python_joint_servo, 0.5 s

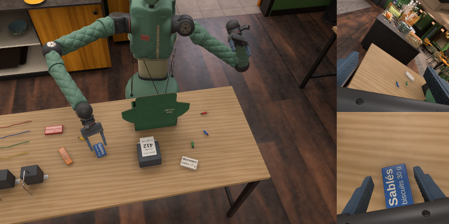R joints 104 43 -104 80 -87 44 11, 1041 -251 54, 61 33 -72, 48 -88 0, 67. L joints 20 56 38 141 -130 87 53, 531 547 302, 99 14 -10, 17 -89 43, 110. Torso joints 434. Base. Camera 1783 81 1423, -58 3 -81, 0 100 4
right.servo_j([1.810, 0.749, -1.808, 1.400, -1.517, 0.768, 0.185])
right.gripper.move(0.067)
left.servo_j([0.353, 0.979, 0.662, 2.466, -2.264, 1.512, 0.919])
left.gripper.move(0.110)
torso.move(0.434)
base.move(0.000, 0.000, 0.000)

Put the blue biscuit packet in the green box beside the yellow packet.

right.servo_j([1.782, 0.737, -1.835, 1.390, -1.533, 0.716, 0.194])
left.servo_j([0.351, 0.977, 0.664, 2.467, -2.263, 1.512, 0.917])
